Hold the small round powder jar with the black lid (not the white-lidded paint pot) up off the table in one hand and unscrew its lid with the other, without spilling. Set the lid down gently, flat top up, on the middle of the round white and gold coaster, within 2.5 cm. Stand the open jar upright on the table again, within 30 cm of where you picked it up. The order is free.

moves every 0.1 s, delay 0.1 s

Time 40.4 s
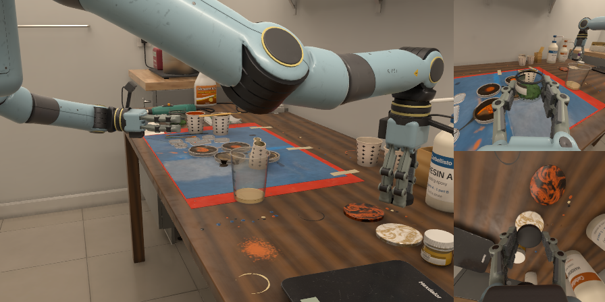C515 R576571428500600500571500571046e508509386 L466559531600500491491500400047e365527477

hold
hold
R499500500
hold
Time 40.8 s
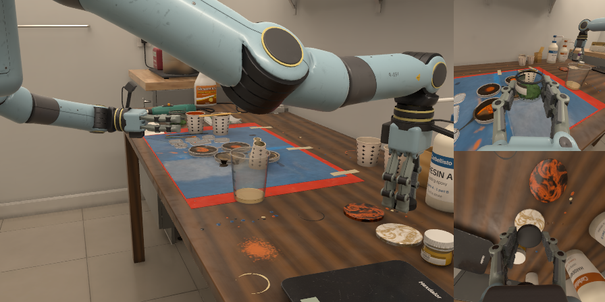C515 R576572427500600500571500570046e508509386 L466559531600500491491500400047e365527477

hold
R501508500
R501517500500501500500
R501524500
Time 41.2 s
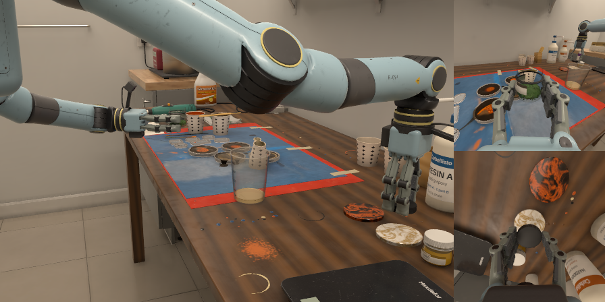C515 R577575427500600500571500570046e508509387 L466559530600500491491500400047e365527477

R501526500
R500521500
R499513500
R499506500
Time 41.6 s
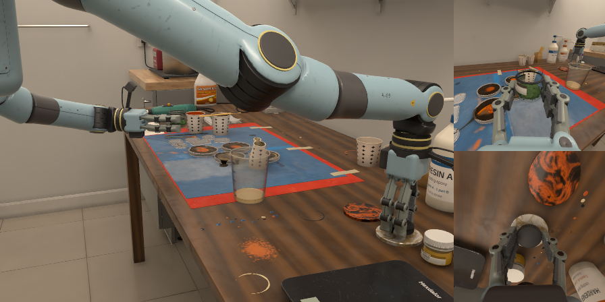C515 R577584427500600500572500570046e507510393 L466559531600500491491500400047e365527477

R500503500
hold
R500500500500500500514
hold
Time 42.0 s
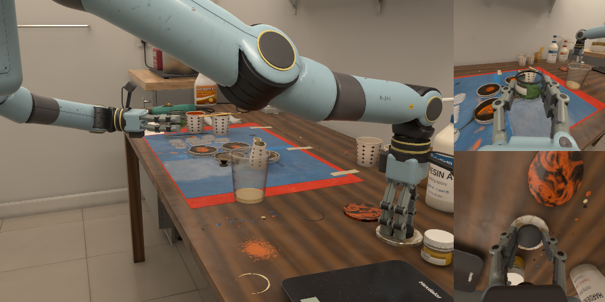C515 R577586428500600500572500570046e507510394 L466559531600500491491500400047e365527477

hold
hold
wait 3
R499499499
hold
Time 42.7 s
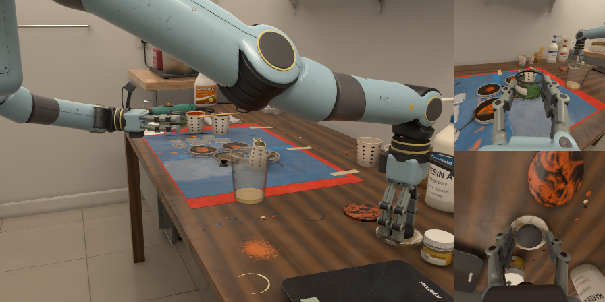C515 R577586428500600500572500570060e507510394 L466559531600500491491500400047e365527477

R500499499
hold
hold
hold
R499490500
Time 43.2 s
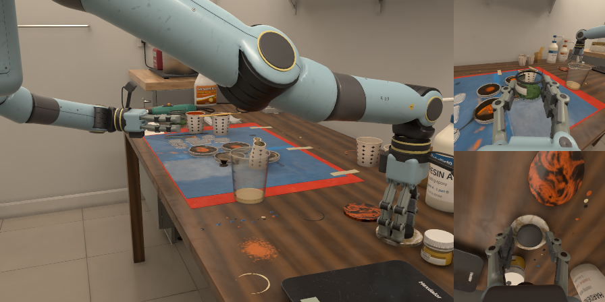C515 R577586427500600500572500570060e507510394 L466559531600500491491500400047e365527477

R498481503
R491476513500500501500
R483476525
R476478536499499501500
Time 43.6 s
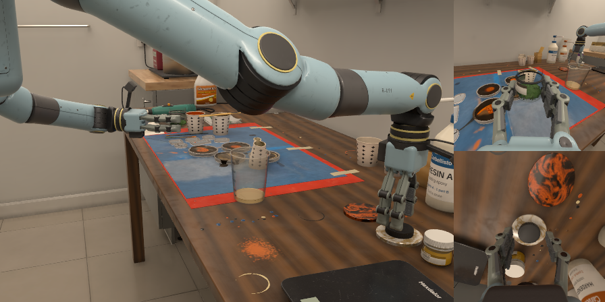C515 R575579430500600500572500570060e507510391 L466559530600500491491500400047e365527477

R471481541499499502500
R468483544499499502500
R467485543
R466485543
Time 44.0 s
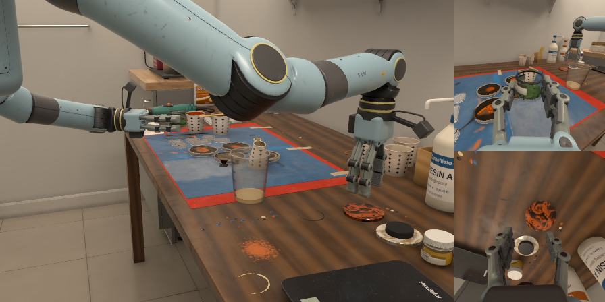C515 R564571446499600498571502570060e504514396 L466559531600500491491500400047e365527477

R466485542
R465486542
R465486542
R464486541
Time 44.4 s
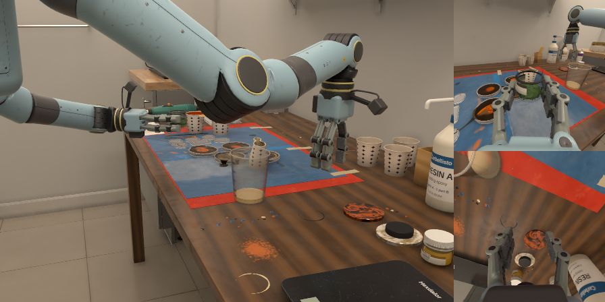C515 R550564465499600498571502571060e497518407 L466559530600500491491500400047e365527477

R463486541501501501500
R462487540
R462488539501499500500
R460488538
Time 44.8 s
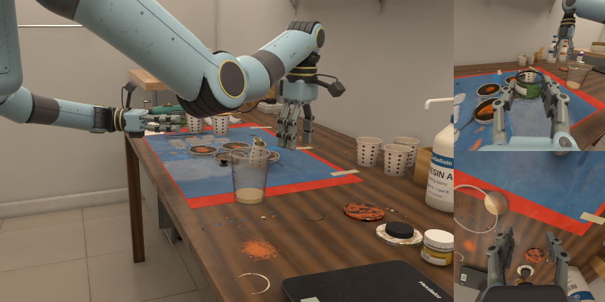C515 R534559482498600499572502570060e489519420 L466559531600500491491500400047e365527477

R459488536
R458488535501500500500
R457489533
R456488532
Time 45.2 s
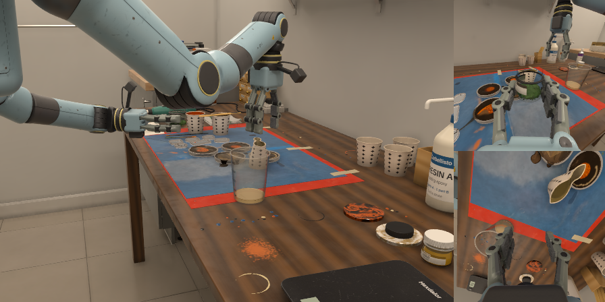C515 R517554499498600500571501571060e478518433 L466559531600500491491500400047e365527477

R455489531501500500500
R454489531
R453489529
R453488528500500500500
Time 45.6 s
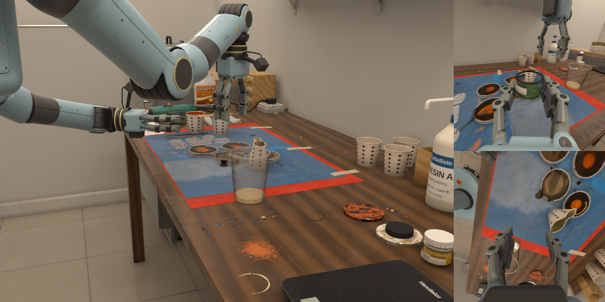C515 R500550511499600501571500570060e466516443 L466559531600500491491500400047e365527477

R453489527
R454489525500500499500
R457490521
R463492517500500500500
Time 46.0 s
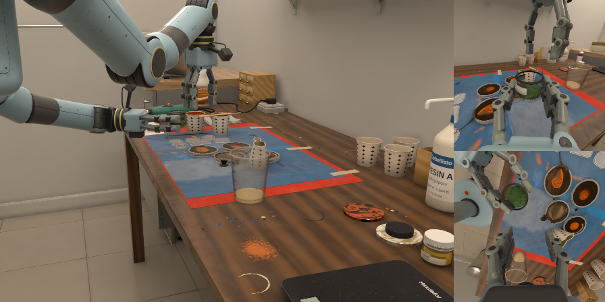C515 R478544524500600501571500570060e453511452 L466559531600500491491500400047e365527477

R470495513499500500500
R480499509
R488501505
R494501501
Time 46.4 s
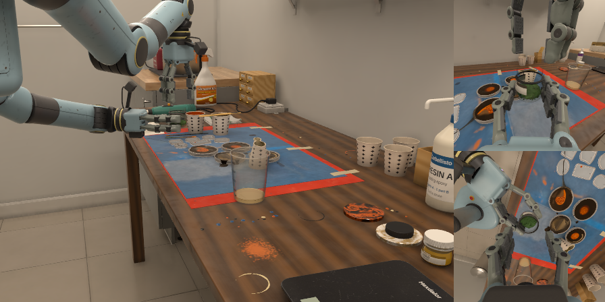C515 R465542531500600499571500570060e445506456 L466559531600500491491500400047e365527477

R498501500
hold
hold
hold
